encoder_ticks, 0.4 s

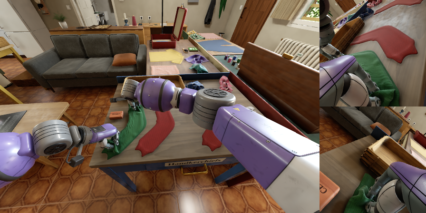R joints 103 1 -88 62 41 -64 64, 631 103 821, 0 0 -100, 99 14 0, 3, tips 15 38 123, 22 55 126, 4 56 124, -13 59 123. L joints 67 71 -60 130 53 -49 19, 412 175 822, 0 0 -100, -75 67 0, 7, tips 15 -34 124, 22 -55 127, 3 -57 126, -14 -59 123. Torso joints 386. Base. Head -5 45. Camera 181 -7 1268, 70 -6 -71, -9 -100 0
3215,2055,1042,2758,2515,1324,2776,3,15,38,123,22,55,126,4,56,124,-13,59,123,2811,2851,1367,3529,2653,1490,2267,7,15,-34,124,22,-55,127,3,-57,126,-14,-59,123,386,0,0,2048,1991,2560

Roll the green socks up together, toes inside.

3215,2044,1046,2728,2520,1337,2760,53,15,13,124,21,81,126,4,81,125,-13,81,122,2804,2867,1368,3537,2655,1501,2266,54,15,-13,124,21,-81,126,4,-80,125,-12,-81,121,386,0,0,2048,1991,2562
